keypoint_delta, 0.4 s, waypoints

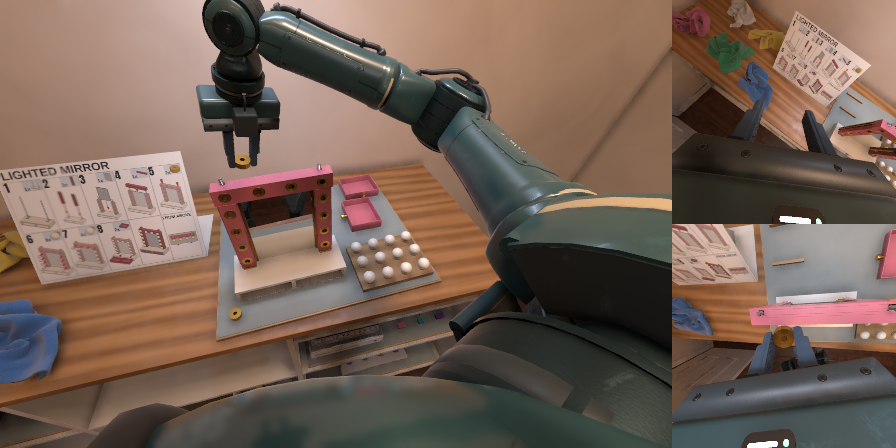R -169 245 423, -24 96 13, 89 16 43, 27. L -470 120 115, -45 71 54, 77 0 64, 54. Base. Head -35 44. Camera 612, 0 70 72, 100 0 0

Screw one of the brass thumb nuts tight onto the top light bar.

R460513503520504511468494496 L500500500 B500500500
